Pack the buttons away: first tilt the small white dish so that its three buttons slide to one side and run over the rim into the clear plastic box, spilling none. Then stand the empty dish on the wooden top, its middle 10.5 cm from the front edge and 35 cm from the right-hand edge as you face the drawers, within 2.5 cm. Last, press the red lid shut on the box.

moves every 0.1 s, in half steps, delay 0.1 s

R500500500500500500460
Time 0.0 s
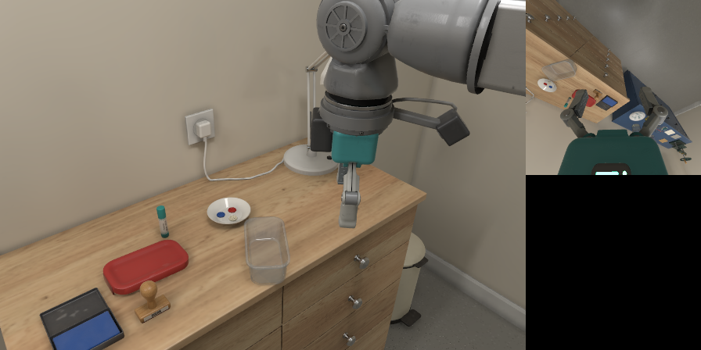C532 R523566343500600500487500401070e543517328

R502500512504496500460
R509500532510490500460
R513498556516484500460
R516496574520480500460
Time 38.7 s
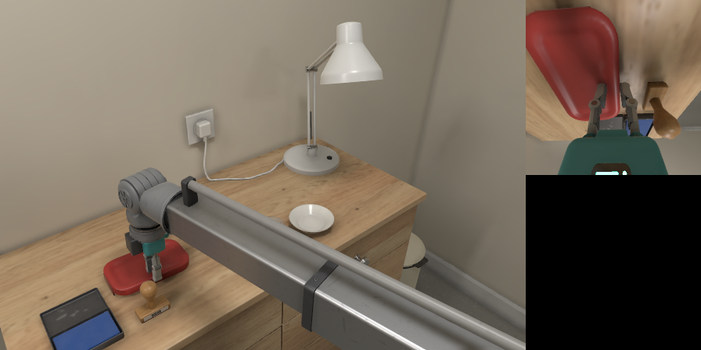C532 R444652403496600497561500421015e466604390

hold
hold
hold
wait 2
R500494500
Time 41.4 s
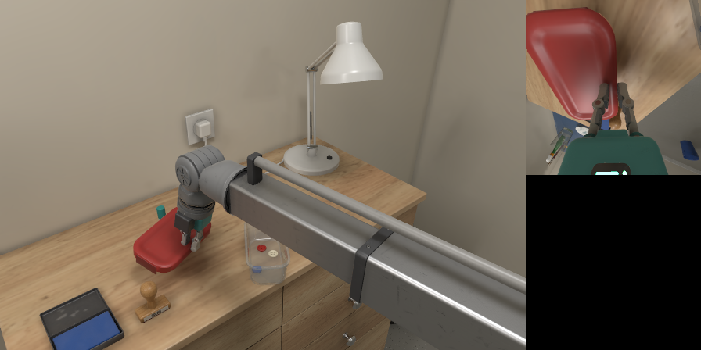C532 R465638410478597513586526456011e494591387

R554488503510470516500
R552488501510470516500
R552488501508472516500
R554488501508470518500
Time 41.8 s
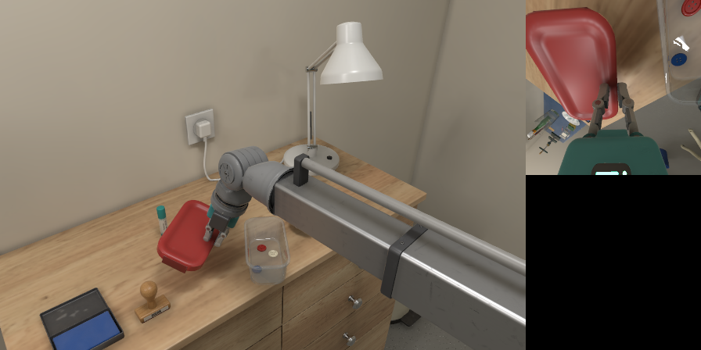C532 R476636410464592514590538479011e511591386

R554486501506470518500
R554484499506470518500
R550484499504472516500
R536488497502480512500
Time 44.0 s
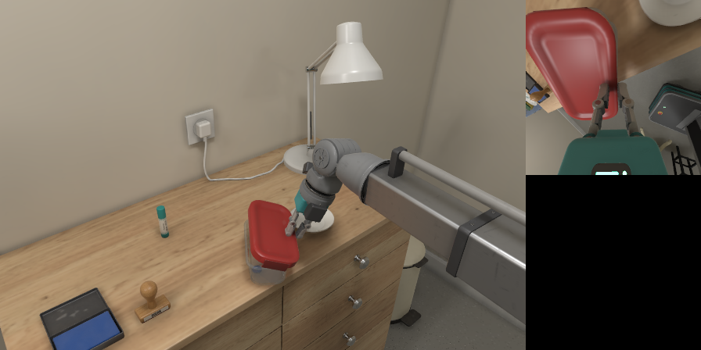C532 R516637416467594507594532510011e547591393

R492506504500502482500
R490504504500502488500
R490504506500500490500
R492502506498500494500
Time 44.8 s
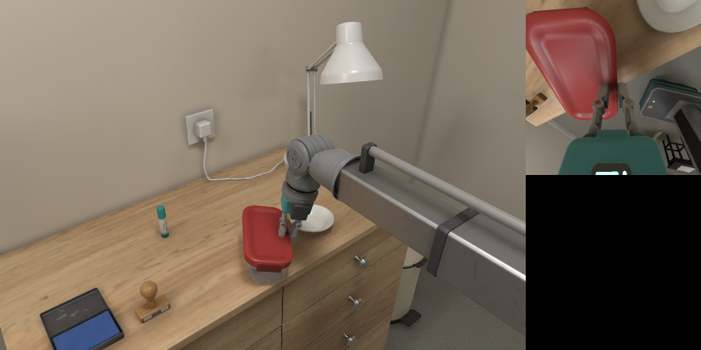C532 R512639418482598506598517509011e536591396

R496502504494500498500
R498502504494500496500
R498502502494500492500
R496502500494500490500
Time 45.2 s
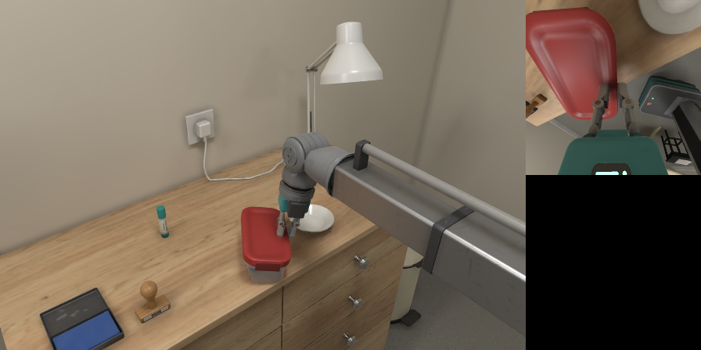C532 R512640419485599502599515508011e535591398

R494502498496500490500
R494502498500500488500
R496500498502500486500
R496500500502500488500
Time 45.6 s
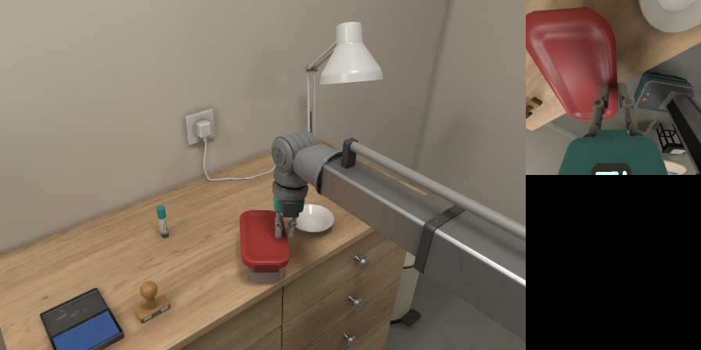C532 R510640419494600501599506508011e530591400

R498500500500500492511
hold
hold
hold
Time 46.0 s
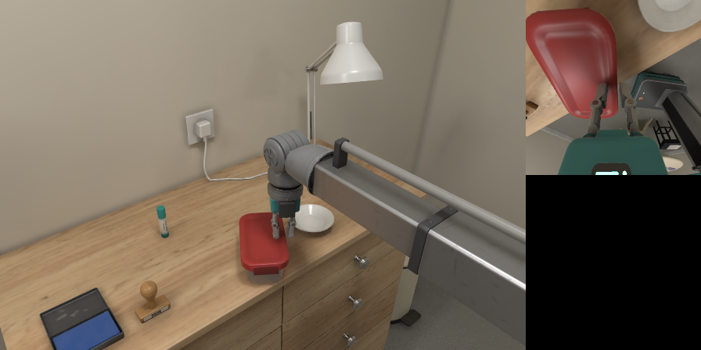C532 R510640419499600501600501508020e527591400

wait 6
R500498500
R500492500e500492500
R500486500e500486500
R500488500
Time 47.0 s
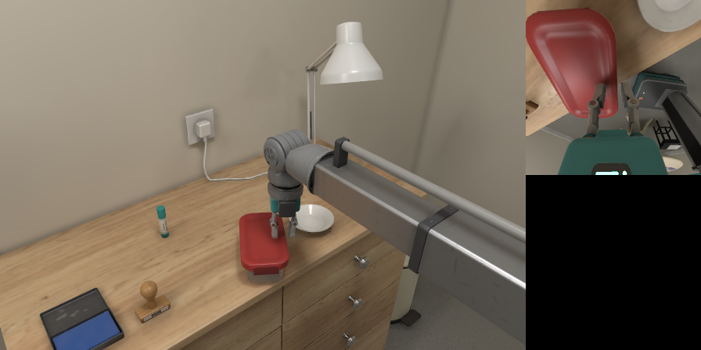C532 R510639419498600501600501508022e527591400

hold
hold
R486500500500500500478
R472500499
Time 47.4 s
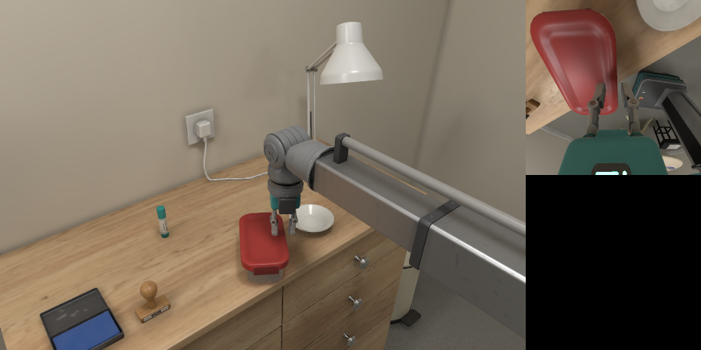C532 R510638419498600501600501508022e527589400

R456500499500500498500
R450500499
R460500499
R480500498
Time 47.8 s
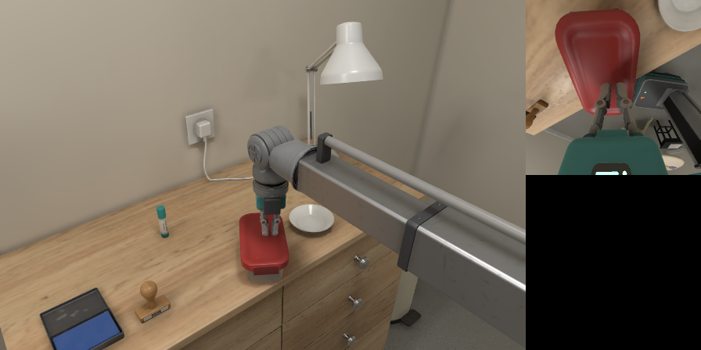C532 R502638419499600501600501508002e518589400

R494500498
R498500500
hold
hold
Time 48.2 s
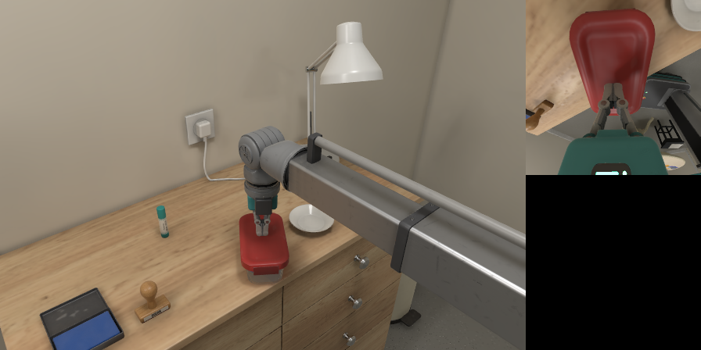C532 R499638419499600501600501508000e516589400

hold
R500504500
R500514500e498514502
R500524500e498524502
R500524500e498524502
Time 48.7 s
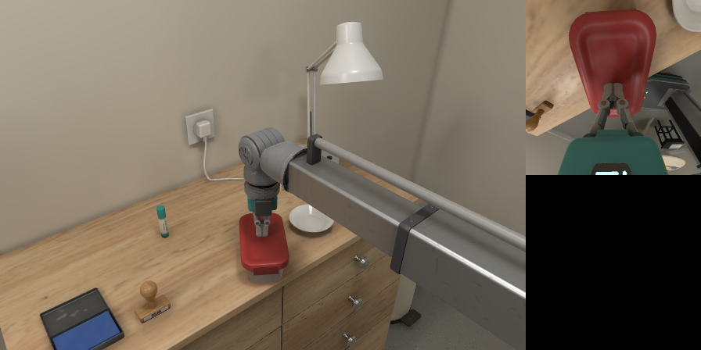C532 R499639419499600501600501508000e516591400

hold
R500510500498500498500
R496506504500500500500
R496506504500500500500
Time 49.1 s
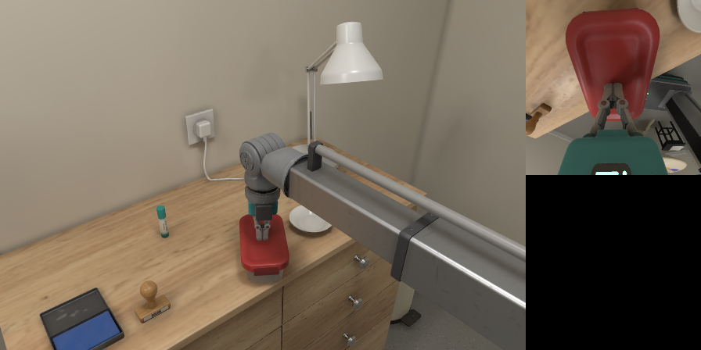C532 R499641419499600501600501508000e516594401

hold
hold
hold
R496504504
R496492504e498486500
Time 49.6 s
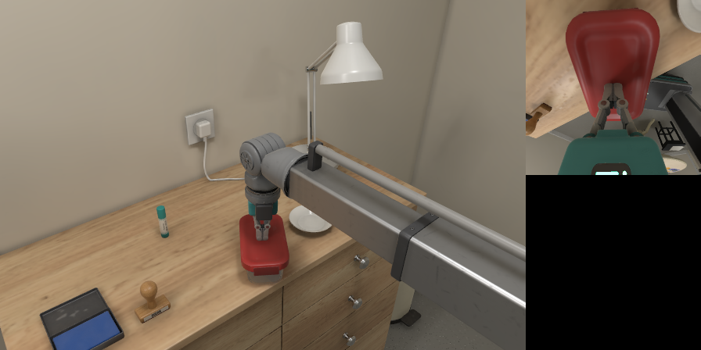C532 R499641419499600501600501508000e516593400

R496474504e498468500
R498454502e498458502
R502444498e500452500
R500450500e500454500
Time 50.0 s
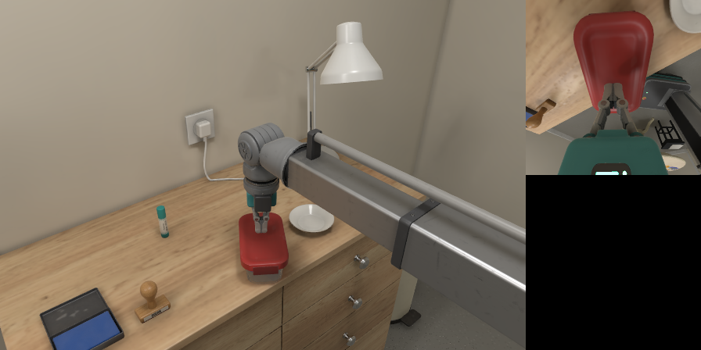C532 R499635419499600501600501508000e516588400

R500460500e500458500
R500476500e500476500
hold
hold
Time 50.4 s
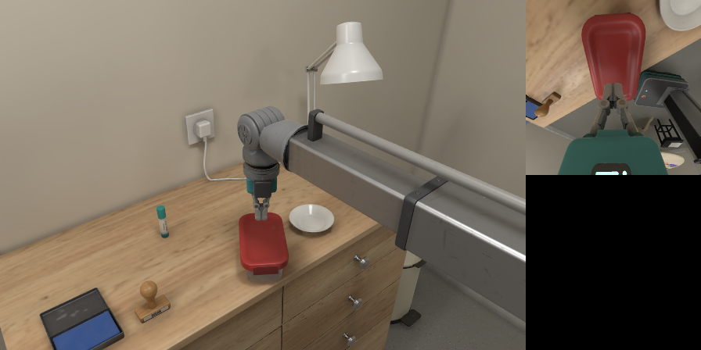C532 R498628419499600501600501508000e516580400

hold
hold
R508498490504500504540
R518498480508500508540
R527496467512500510540
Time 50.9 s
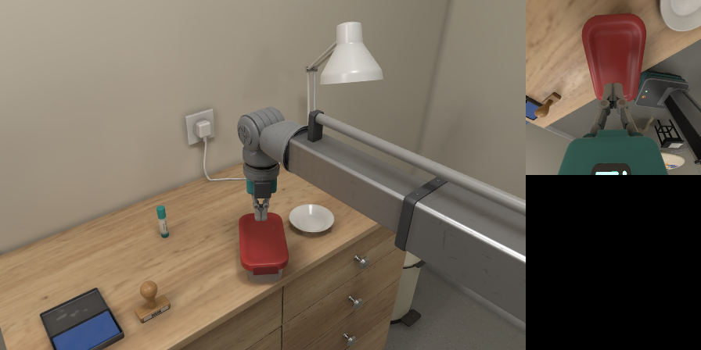C532 R499629419498600502600502508000e517580399

R531496463516500514540
R533494459518500516540
R535492459518500514540
R535492459518500514540
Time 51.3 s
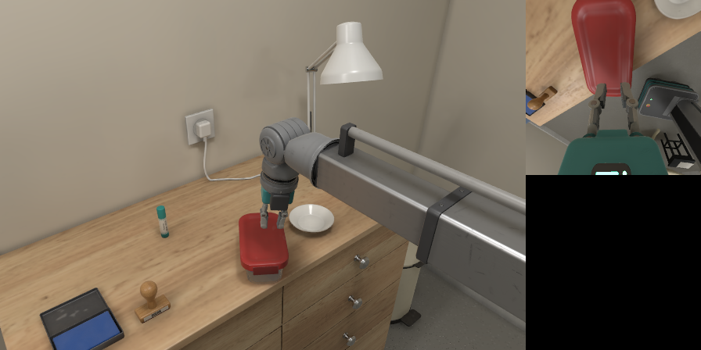C532 R505628411488598513599511509024e528580386

R531490459516500514537
R527490465514500512500
R519492478510500508500
R510498490
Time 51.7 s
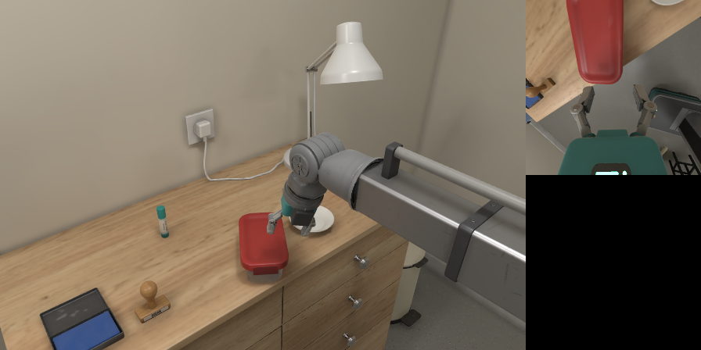C532 R512626403479595525598519510059e539580372

R502500496502500502500
R500500500
hold
hold
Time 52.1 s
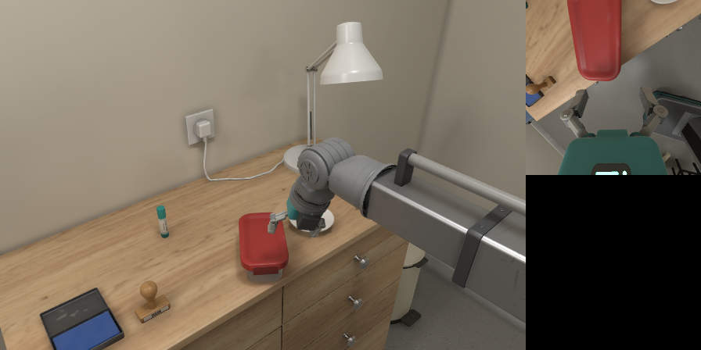C532 R513625401477593528597521511070e541580369

hold
hold
hold
hold
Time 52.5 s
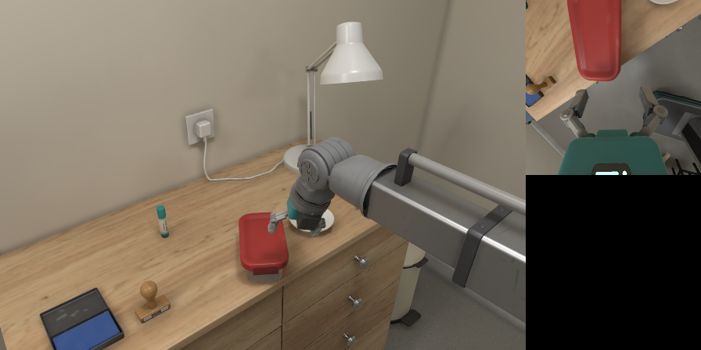C532 R513625401477593527597521511070e541580369

hold
hold
hold
hold
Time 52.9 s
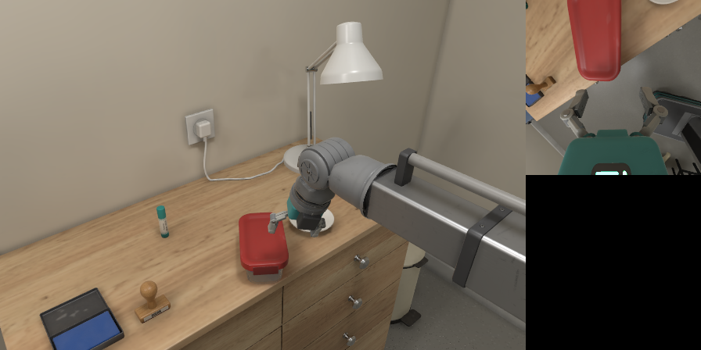C532 R513625401477593527597521511070e541580369

done
